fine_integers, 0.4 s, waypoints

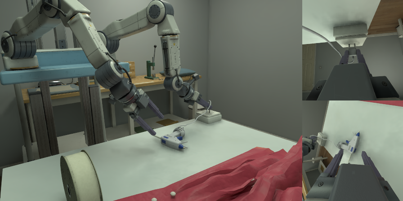R 740 175 982, 0 64 -77, 35 -72 -60, 60. L 609 551 953, 0 83 -56, -100 0 0, 25. Camera 1362 -214 1242, -83 50 -23, 52 85 -4
73985,17485,98160,-24119,-4329,-1623,5991,60877,55116,95343,-16298,16326,8727,2471

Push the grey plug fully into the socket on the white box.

74095,11029,101960,-24122,-4376,-1618,5991,60881,55159,92943,-16382,16390,8814,30
